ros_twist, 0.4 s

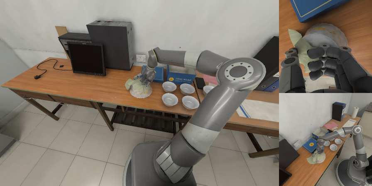R 606 56 816, 14 20 -97, -59 -77 -24, 51, tips 0 -100 172, 30 -25 119, 0 -26 117, -30 -26 117. Base. Head -5 48. Camera 17 150 1361, 67 -6 -74, -9 -100 0

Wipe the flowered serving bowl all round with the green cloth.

twist: {linear: {x: -0.015, y: 0.004, z: 0.001}, angular: {x: -0.02, y: 0.00, z: -0.53}}
gripper: {position: 0.036}
thumb: {thumb_x: 0.000, thumb_y: 0.000, thumb_z: 0.000}
index: {index_x: 0.000, index_y: 0.002, index_z: 0.005}
middle: {middle_x: 0.000, middle_y: 0.003, middle_z: 0.008}
ring: {ring_x: 0.000, ring_y: 0.001, ring_z: 0.008}
cmd_vel: {linear: {x: 0.000, y: 0.000}, angular: {z: -0.002}}
head: {pan: 0.00, tilt: 0.00}
